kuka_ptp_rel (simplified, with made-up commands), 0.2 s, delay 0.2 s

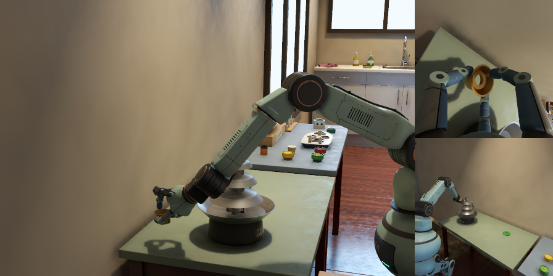R joints -5 47 83 88 -41 8, 686 -94 95, 55 -60 -58, -44 -80 41, 38, tips 0 -30 146, 18 10 143, -26 17 147. Torso joints 187. Base. Camera 616 1388 650, -4 -98 -21, -100 4 0

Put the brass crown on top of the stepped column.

PTP_REL {A1 1.31, A2 -6.81, A3 5.22, A4 -0.33, A5 2.32, A6 -2.48}
GRIP(22.8)
SET_middle({middle_x -0.9, middle_y -0.7, middle_z -1.2})
